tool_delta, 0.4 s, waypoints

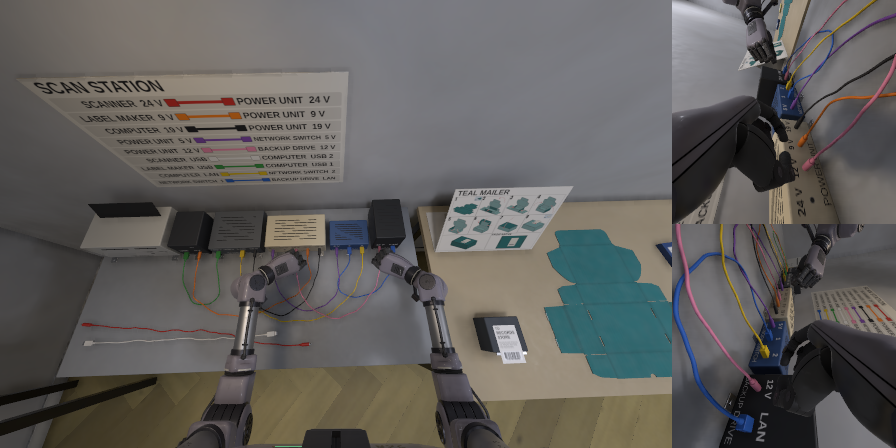R 182 838 240, -7 68 73, -98 -18 7, 5, tips 15 32 108, 22 61 109, 5 44 74, -11 40 66, -27 38 60. L -160 839 229, 4 77 64, -98 17 -14, 5, tips 15 -32 109, 22 -61 110, 5 -44 74, -11 -40 66, -27 -38 59. Base. Head 0 66. Camera 934, 0 91 41, 100 0 0

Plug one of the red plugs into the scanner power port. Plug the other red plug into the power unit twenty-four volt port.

R500500500500500500499t500500500i500500500m500500499r500500500l500500500 L500500500500500500499t500500500i500500500m500500500r500500499l500500500 B499511500
